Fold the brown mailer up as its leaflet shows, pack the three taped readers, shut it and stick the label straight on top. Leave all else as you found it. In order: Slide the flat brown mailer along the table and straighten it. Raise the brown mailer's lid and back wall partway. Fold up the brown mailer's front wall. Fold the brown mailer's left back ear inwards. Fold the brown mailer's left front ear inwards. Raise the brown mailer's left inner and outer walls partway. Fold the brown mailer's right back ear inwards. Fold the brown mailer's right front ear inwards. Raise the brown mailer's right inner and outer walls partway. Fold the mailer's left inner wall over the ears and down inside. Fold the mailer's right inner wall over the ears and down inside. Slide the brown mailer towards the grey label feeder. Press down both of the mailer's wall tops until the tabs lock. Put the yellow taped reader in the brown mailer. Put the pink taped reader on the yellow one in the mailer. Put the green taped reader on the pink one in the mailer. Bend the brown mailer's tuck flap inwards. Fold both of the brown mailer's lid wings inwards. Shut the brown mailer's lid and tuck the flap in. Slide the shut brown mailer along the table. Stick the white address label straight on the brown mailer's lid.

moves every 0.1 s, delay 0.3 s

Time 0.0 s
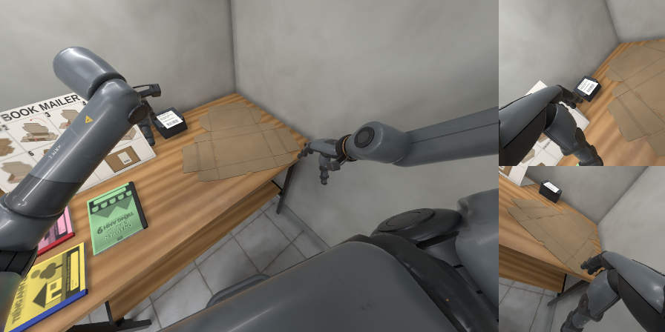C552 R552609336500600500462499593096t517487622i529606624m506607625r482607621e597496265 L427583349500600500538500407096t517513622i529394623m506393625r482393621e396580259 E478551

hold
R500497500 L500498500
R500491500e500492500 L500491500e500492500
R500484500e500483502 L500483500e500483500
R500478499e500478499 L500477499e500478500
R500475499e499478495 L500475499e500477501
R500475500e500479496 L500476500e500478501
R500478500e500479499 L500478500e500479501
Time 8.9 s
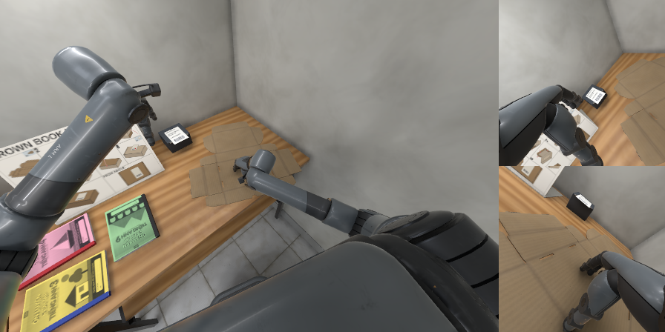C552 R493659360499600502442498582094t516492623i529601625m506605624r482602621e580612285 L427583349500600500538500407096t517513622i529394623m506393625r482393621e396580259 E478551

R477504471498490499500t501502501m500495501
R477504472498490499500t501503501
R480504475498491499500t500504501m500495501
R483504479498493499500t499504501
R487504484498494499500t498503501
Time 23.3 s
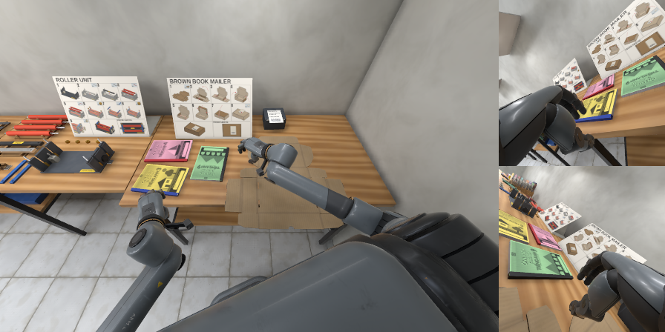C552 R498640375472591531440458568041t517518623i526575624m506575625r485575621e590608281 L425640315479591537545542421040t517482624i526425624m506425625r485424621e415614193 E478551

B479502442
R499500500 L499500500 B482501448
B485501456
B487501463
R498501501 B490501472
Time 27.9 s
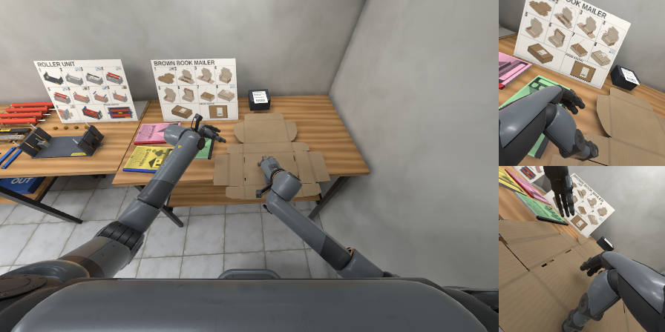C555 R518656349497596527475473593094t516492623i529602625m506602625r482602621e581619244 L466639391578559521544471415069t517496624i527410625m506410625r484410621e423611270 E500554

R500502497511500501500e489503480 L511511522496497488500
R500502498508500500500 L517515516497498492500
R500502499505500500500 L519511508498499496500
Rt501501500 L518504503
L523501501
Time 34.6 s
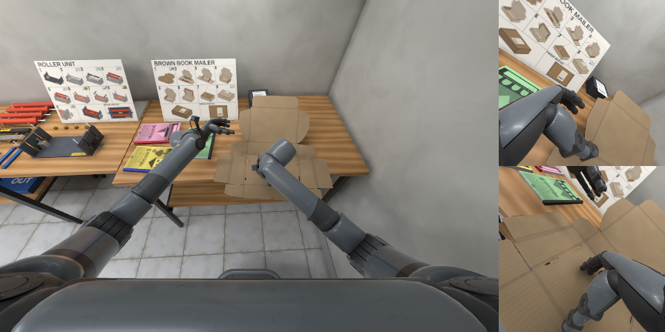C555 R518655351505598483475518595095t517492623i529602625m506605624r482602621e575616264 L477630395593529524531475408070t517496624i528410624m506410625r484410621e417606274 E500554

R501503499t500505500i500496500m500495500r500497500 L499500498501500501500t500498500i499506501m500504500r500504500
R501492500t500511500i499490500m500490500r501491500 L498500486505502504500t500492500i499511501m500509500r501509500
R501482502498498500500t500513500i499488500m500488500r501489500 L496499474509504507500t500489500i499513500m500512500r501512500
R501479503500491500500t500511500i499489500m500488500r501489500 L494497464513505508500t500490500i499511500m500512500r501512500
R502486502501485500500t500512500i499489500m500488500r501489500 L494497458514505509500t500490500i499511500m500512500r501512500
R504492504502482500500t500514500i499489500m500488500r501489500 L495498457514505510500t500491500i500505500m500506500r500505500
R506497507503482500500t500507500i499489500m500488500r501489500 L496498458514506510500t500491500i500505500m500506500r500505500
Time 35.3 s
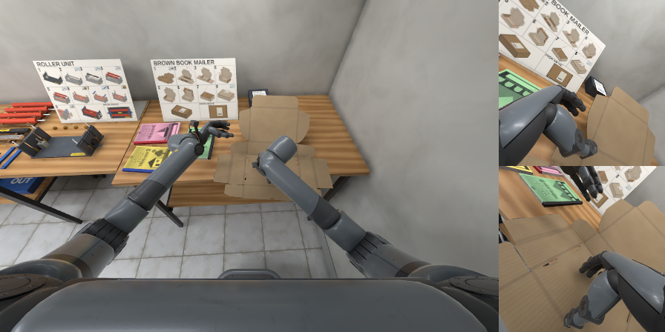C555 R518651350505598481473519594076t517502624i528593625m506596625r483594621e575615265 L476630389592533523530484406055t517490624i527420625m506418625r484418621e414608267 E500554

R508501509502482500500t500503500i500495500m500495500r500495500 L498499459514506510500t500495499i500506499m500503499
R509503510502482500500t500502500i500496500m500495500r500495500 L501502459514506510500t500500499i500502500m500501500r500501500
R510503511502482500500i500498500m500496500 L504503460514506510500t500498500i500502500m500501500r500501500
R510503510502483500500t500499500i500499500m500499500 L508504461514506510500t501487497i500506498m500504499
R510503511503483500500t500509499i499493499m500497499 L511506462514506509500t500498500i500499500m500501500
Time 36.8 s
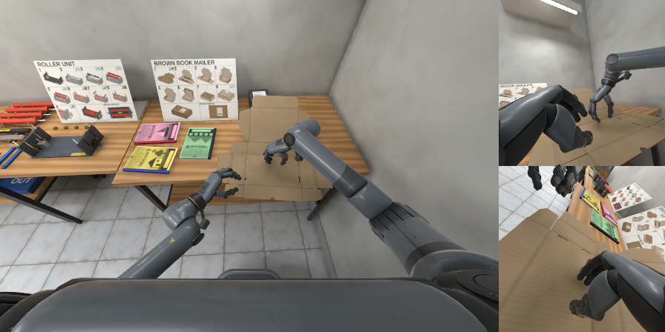C555 R531653365514599504406512533039t517519623i526575624m506575625r485576621e588602279 L489640326572559537486564424027t517475623i526431625m506431625r485430621e407610217 E500554

R501508500 L535520492513505510500
L537521495514506510500
Ri500503501 L535522499513505509500
Ri500504501 L526523506509504507500
Ri500505501m500500499 L517521514505503505500
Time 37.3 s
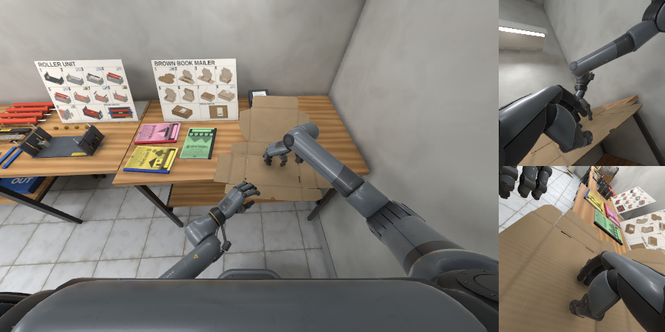C555 R531657367513599505405511530038t517519623i526573624m506575625r485576621e587602280 L506650318564562546465576446027t517475623i526431625m506431625r485430621e417616216 E500554

Ri500505502 L508512524
Ri500506502 L504501527499499501500
L502486520497496503500
R503508499i501507501 L501475513495493505500
Ri501508501 L501471512495490505500
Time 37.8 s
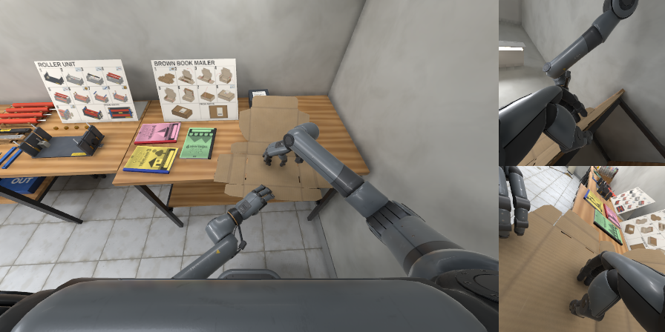C555 R530657367512599505405510530038t517519623i526572624m506575624r485576621e587602280 L518660323560561552453579460027t517475623i526431625m506431625r485430621e427621226 E500554

L501471516496489504500t499495500
Ri501508501 L501475522497489503500t498493500
L501480527497489502500t498491500
Ri501508501 L501487530498489502500t498488499
L502493531499491502500t498486498e535500510
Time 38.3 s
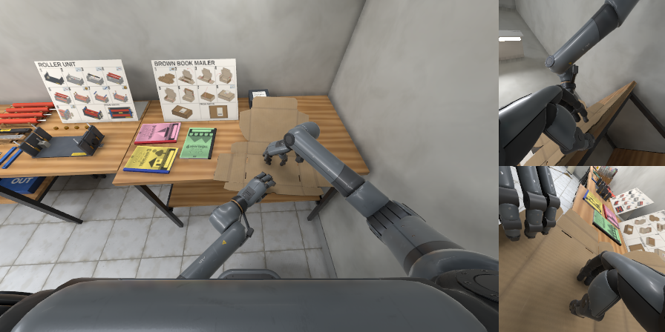C555 R531656367512599506405510531038t517519623i526573624m506575624r485576621e587602281 L519650331548569554454572448034t518482624i526431625m506431625r485431621e436622222 E500554

L502501531498494502500t498485498e521501519
Ri501507501 L502506529498496501500t498485497e510502524
L501510523t499485497e504502521
L499509513t499489497e498501512
Ri501506501 L493500497501501500500t499494498e490501497
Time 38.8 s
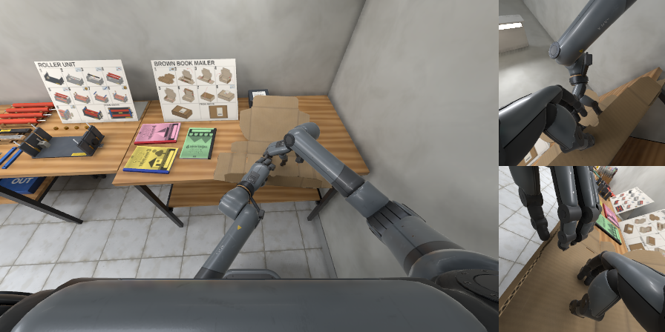C555 R531657367512599506405510531040t517519623i526576625m506575624r485576621e587602280 L519645345536574557461568438033t517481625i526431625m506431625r485431621e453623225 E500554

L486494484502502499500t499495499e477501486
L476496472503505498500t499500500e457499481
Ri500505501 L467497469501507499500t499504501e442495483
L461492481496506501500t499505501e438491496
L458485496492502504500t500506501e440487511
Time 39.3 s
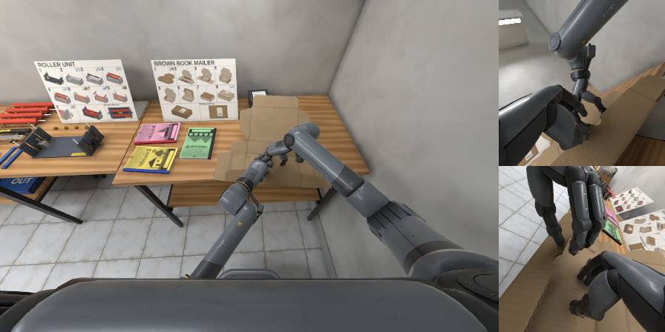C555 R531656367512599505405510531040t517519623i526576625m506575624r485576621e586602280 L517645347536573557461568438018t517466621i526431625m506431625r485431621e449624227 E500554

L458478509488498506500t500506501e445485523
Ri500505501 L461476518486495507500t501505501e455484533
L465479525485494508500
Ri500504501 L470485531485494508500
L478492538485494508500
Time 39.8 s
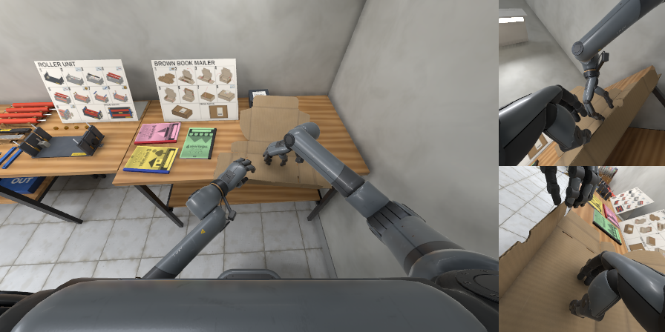C555 R531656367512599505405510531040t517519623i526576625m506575624r485576621e587602280 L497639339536580548455560434024t516472623i526431625m506431625r485431621e419618228 E500554

L485500543485494508500
L491507548486494508500
L496512551486495508500
L499514552486495508500
Ri500503501 L499515552487494508500
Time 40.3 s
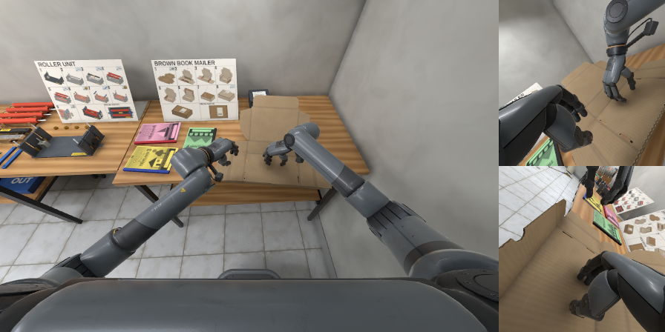C555 R531656367512599505405510531040t517519623i526576625m506575624r485576621e587602280 L482633356519595527457532416027t517475623i526431625m506431625r485431621e408610254 E500554

L499516553487494508500
L500515550487495508500
L500513542490496507500
Ri500503500 L500510530493497505500
L500506515
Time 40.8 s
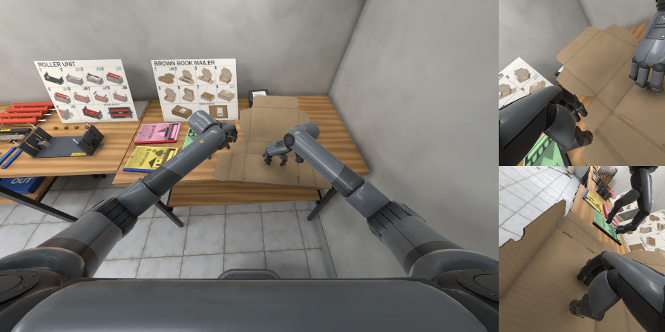C555 R531656367512599505405510531040t517519623i526576625m506575624r485576621e587602280 L479640383504600502464503407027t517475623i526431625m506431625r485431621e421600284 E500554

L500503505
hold
hold
R502507498 L499503500504499499500t500504500i500496500m500496500r500497500
R502506498 L498504500508499497500t500506500i501494500m500494500r499494500
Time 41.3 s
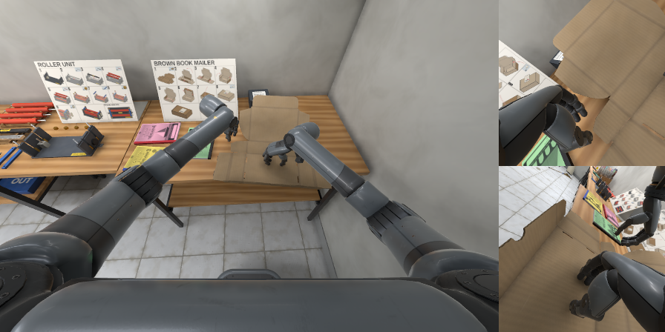C555 R530656367512599505405510530040t517519623i526576625m506575624r485576621e587602280 L478643396497599490469489406027t517475623i526431625m506431625r485431621e434591297 E500554

R502504498i500502500 L495506500513498496500m500494500
R502503498 L494506499516498495500
L494507498518498495500
Ri500499500 L494508498518498494500
L495510497518498494500
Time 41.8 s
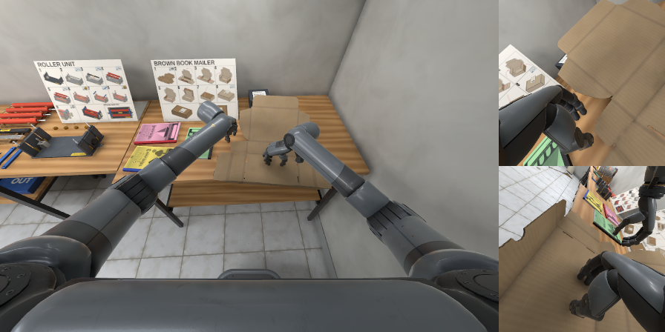C555 R531656366512599505405510531040t517519623i526577625m506575624r485576621e587602280 L477645396500600501470501405037t517480623i526426625m506426625r485426621e430596292 E500554

L496512497517498495500
Ri500498500 L499516497513499496500
L500518497508499497500
Ri500498500 L502517497504499499500
Ri500497500 L503514497
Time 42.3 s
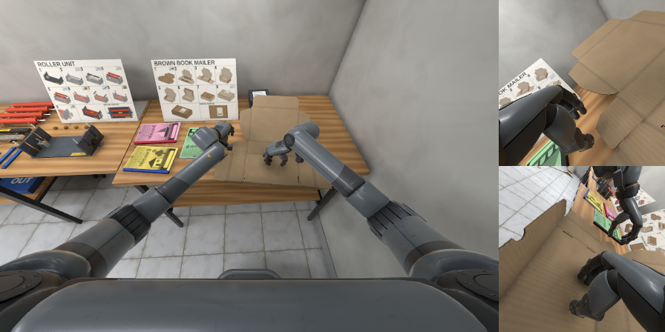C555 R531656366513599505405511531041t517519623i526577625m506575624r485576621e587602280 L475649396509594534475535410040t517481623i526425625m506425625r485425621e427608277 E500554

L504508494
Ri500497500 L504504489500499500500
R501503499i500497500 L500503484500495500500
L496502482499491500500t501504501
L494502483499491500500t501505501e507510480
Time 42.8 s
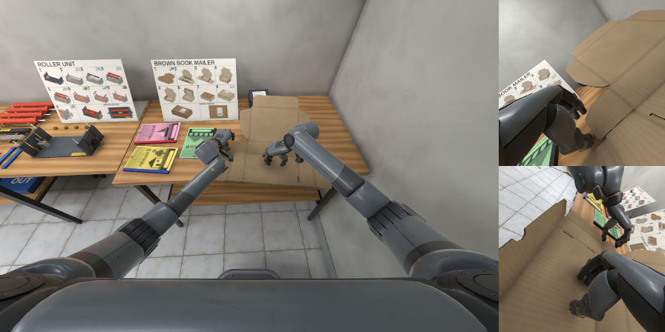C555 R531656366513599505405511530040t517519623i526576625m506575624r485576621e587602280 L475656394511590541477543413038t516479623i526425625m506425625r485425621e432613271 E500554

L495500488499492500500t500507501e501506487
R501504500 L495490497497496501500e492498501
R501505500 L495481505493499501500t499507501
R501507500i500502500 L497479509488502502500t499502500
R501508500 L500485509484503503500t500499500
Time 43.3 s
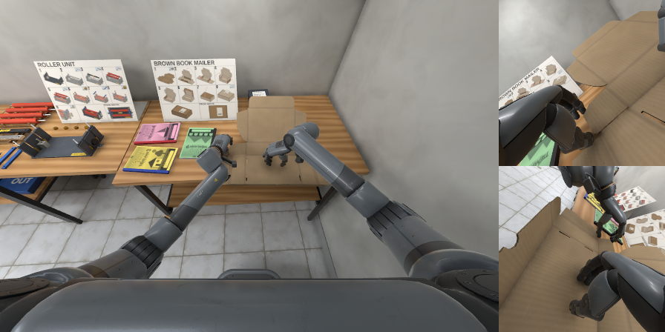C555 R531656366513599505405511530038t517519623i526573624m506575624r485576621e587602280 L474655386506591542488542410037t518479623i526425625m506425625r485425621e434618262 E500554

Ri500504501 L503489509482503504500t500497499
Ri500506501 L504492508482503504500
Ri501507502 L504493508482503503500
Ri501508502 L503494507482503503500
Ri501508502 L503495506485503503500
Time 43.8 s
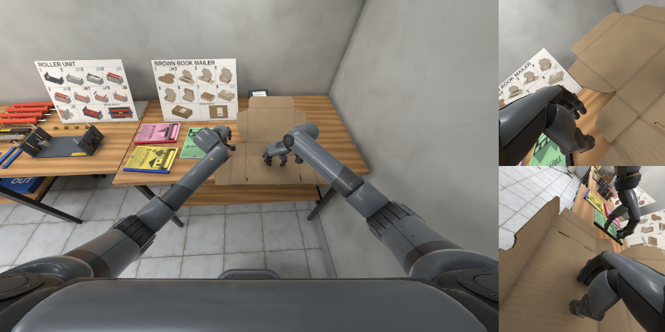C555 R531657366513599505405511530037t517519623i526570624m506575624r485576621e587602280 L473647389502598520485520403041t517483624i526425625m506425625r485425621e429610275 E500554

Ri501509502 L502497505488502502500
Ri501510501
L501500502498500500500
Ri501511501
hold
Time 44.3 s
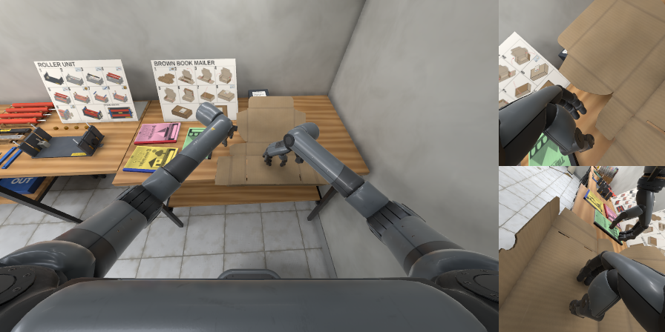C555 R531657366512599505405510530038t517519623i526571624m506575624r485576621e587602280 L474644391498600491480490403040t517481623i526425625m506425625r485425621e434600290 E500554

Ri501511502
Ri501512502
L499501502
Ri501513501
hold
Ri501513501
hold
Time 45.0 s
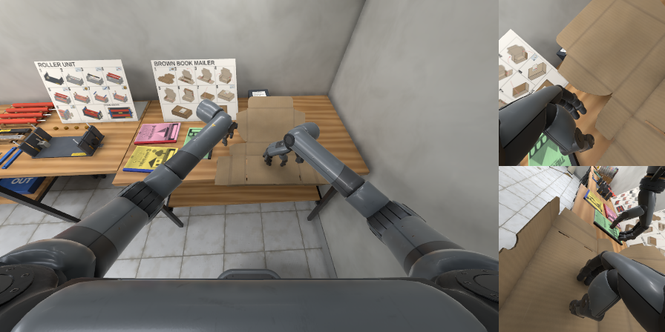C555 R531657366512599505405510530039t517519623i526573625m506575624r485576621e587602280 L474644391498599489480489403040t517481623i526425625m506425625r485425621e434599291 E500554

Ri501513501
L501504501
L502510500499501500500
L504517498499502500500
L505521497500502500500
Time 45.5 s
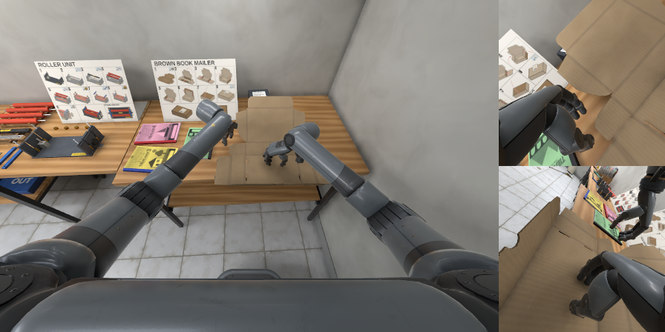C555 R531656367512599505405510530039t517519623i526575625m506575624r485576621e587602280 L474644391498599489480489403040t517481623i526425625m506425625r485425621e434599291 E500554

L506522497500502500500
L505519497500502500500
L503510493501504500500
L501496485503507499500
Ri501510500 L500486481504510498500
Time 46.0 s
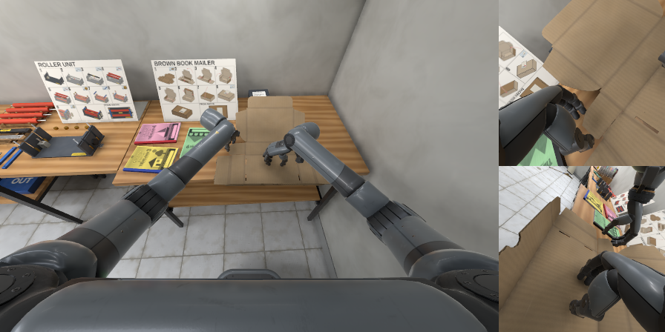C555 R531656367512599505405510530040t517519623i526576625m506575624r485576621e587602280 L477653389497599489476488404040t517481623i526425625m506425625r485425621e436601289 E500554

L502484482505512498500e477506485
Ri501509500 L507485485506514498500
L512487488506515497500
Ri501508501 L516490491505515496500i500501500
Ri501507501 L518492495505514496500i500501500
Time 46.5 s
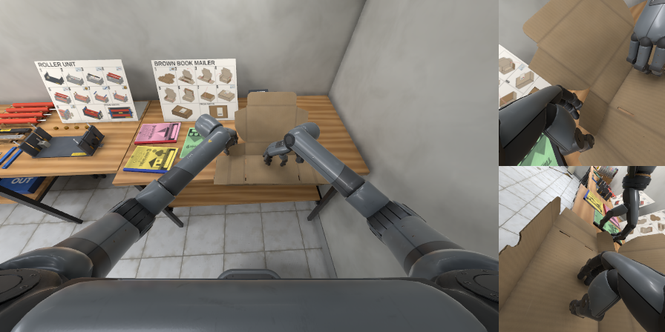C555 R531657367512599505405510530041t517519623i526577625m506575624r485576621e587602280 L478648381498600497460496408040t517481623i526424625m506425625r485425621e429605282 E500554

L523495497504512497500i500501500
Ri501506501 L529499500502508497500
L530502503501504498500
Ri500505501 L525505505
L510503504500501500500
